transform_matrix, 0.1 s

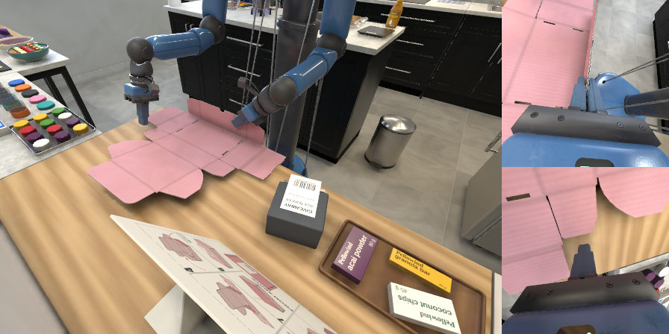R 550 -199 843, 28 2 -96, 96 4 28, 0. L 355 66 852, 4 -72 -69, -100 -4 -1, 7. Base. Camera 890 534 1293, -59 -44 -68, -62 79 2
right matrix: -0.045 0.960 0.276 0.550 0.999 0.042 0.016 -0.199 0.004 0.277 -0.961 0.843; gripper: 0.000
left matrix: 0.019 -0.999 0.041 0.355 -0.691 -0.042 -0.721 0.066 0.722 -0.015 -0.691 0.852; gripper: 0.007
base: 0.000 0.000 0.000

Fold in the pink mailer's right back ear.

right matrix: -0.045 0.989 0.143 0.561 0.999 0.044 0.008 -0.195 0.002 0.143 -0.990 0.826
left matrix: 0.028 -0.999 0.031 0.356 -0.697 -0.041 -0.716 0.066 0.717 -0.001 -0.697 0.847; gripper: 0.000
